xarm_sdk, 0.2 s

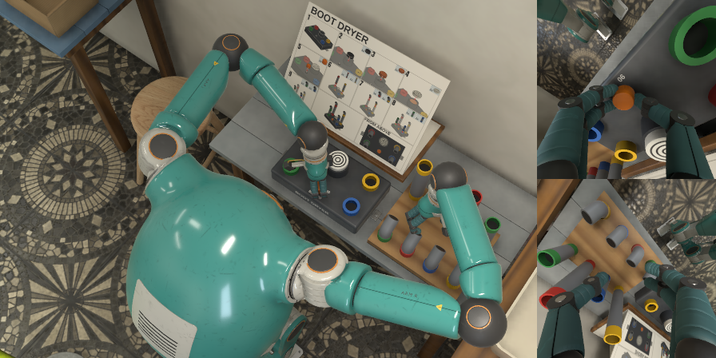R 379 -327 203, 0 0 -100, -78 63 0, 50, tips 0 -34 146, 12 33 147, -12 33 146. L 347 -22 72, -2 -12 -99, 76 65 -9, 18, tips 0 16 143, 12 -19 145, -12 -19 146. Base. Camera -291 -485 1701, 31 32 -89, 63 -77 -6
right.set_servo_cartesian([378.6, -326.9, 203.2, 180.0, 0.0, -128.7])
right.set_gripper_position(336)
right.move_thumb(0.0, -34.1, 145.7)
right.move_index(11.5, 33.0, 146.9)
right.move_middle(-11.5, 32.6, 146.4)
left.set_servo_cartesian([347.3, -21.6, 72.1, -175.0, 4.4, 130.9])
left.set_gripper_position(122)
left.move_thumb(0.0, 16.3, 142.7)
left.move_index(11.5, -19.0, 145.4)
left.move_middle(-11.5, -18.8, 146.0)
base.move(0.0, 0.0, 0.0)

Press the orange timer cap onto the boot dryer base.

right.set_servo_cartesian([379.1, -327.4, 204.0, 180.0, 0.1, -128.7])
right.set_gripper_position(337)
right.move_thumb(0.0, -34.4, 145.7)
right.move_index(11.5, 32.5, 146.2)
right.move_middle(-11.5, 32.1, 146.3)
left.set_servo_cartesian([347.2, -21.6, 73.2, -175.1, 4.0, 131.0])
left.set_gripper_position(20)
left.move_thumb(0.0, -15.0, 125.2)
left.move_index(11.5, 8.6, 133.3)
left.move_middle(-11.5, 10.7, 132.7)
base.move(0.0, -0.1, 0.0)
